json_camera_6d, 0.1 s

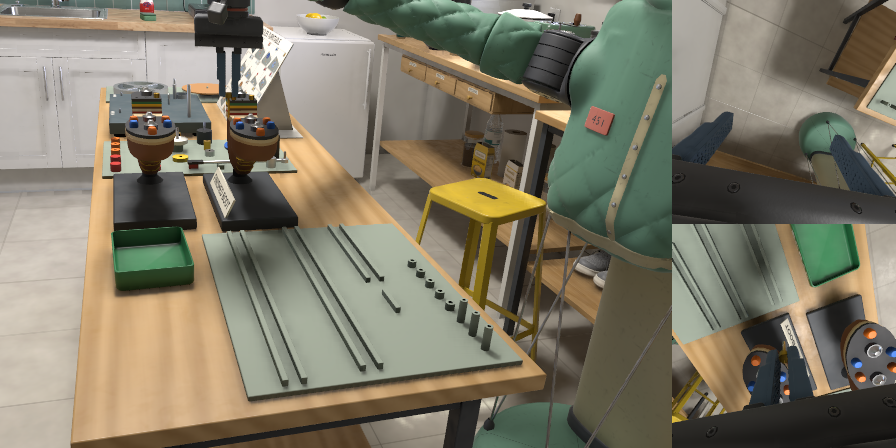R -185 -233 1124, -7 92 38, -98 1 -18, 10. L 403 -13 495, -7 92 39, -45 -38 81, 110. Base. Camera 1306, 7 -92 -39
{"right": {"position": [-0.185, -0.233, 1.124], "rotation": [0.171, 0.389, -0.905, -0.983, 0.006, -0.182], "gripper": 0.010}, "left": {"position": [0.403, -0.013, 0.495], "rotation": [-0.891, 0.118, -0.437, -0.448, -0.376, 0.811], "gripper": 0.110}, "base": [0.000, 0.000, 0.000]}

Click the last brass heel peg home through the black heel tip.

{"right": {"position": [-0.233, -0.262, 1.157], "rotation": [0.153, 0.396, -0.905, -0.986, -0.005, -0.168], "gripper": 0.000}, "left": {"position": [0.403, -0.013, 0.495], "rotation": [-0.892, 0.118, -0.437, -0.448, -0.375, 0.812], "gripper": 0.110}, "base": [0.000, 0.000, 0.000]}
